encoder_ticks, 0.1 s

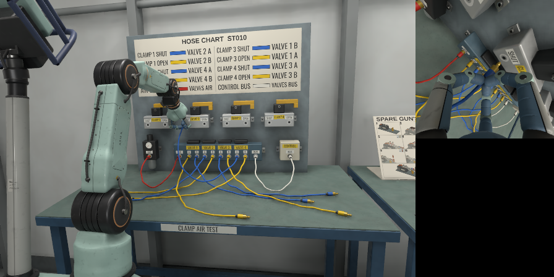R joints 7 5 86 2 36 59, 611 -71 254, 65 -7 -76, 27 -91 32, 2, tips 0 -9 133, 8 4 128, -6 7 134. Torso joints 151. Base. Camera -706 -402 463, 97 16 -19, 15 -99 -4
2130,2109,3029,2074,2463,2724,2,0,-9,133,8,4,128,-6,7,134,151,0,0,2048

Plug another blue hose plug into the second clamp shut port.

2130,2115,3016,2073,2477,2725,0,0,-2,127,5,3,126,5,-2,124,151,0,0,2048
